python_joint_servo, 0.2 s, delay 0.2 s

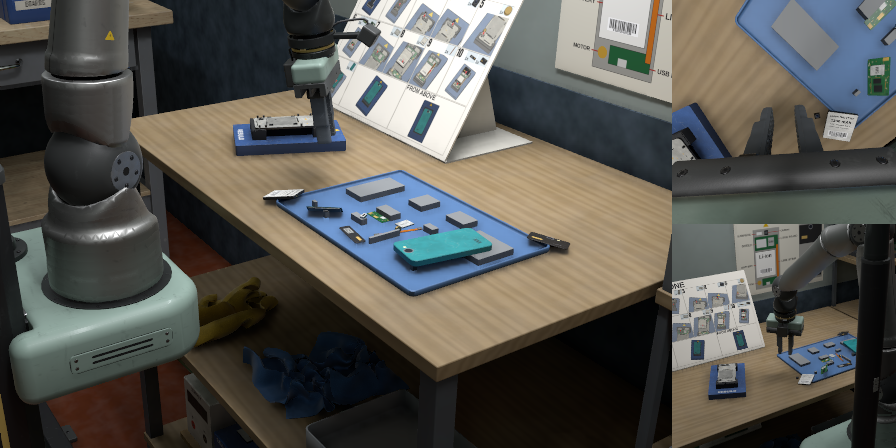R joints -25 3 -13 127 -6 43 60, 416 63 84, 13 -6 -99, -69 -72 -5, 22. Torso joints 381. Camera -277 -1045 531, 49 76 -42, 84 -54 0
arm.servo_j([-0.436, 0.051, -0.227, 2.224, -0.101, 0.757, 1.041])
arm.gripper.move(0.022)
torso.move(0.381)

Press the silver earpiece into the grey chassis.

arm.servo_j([-0.256, 0.028, -0.368, 2.255, -0.002, 0.815, 0.845])
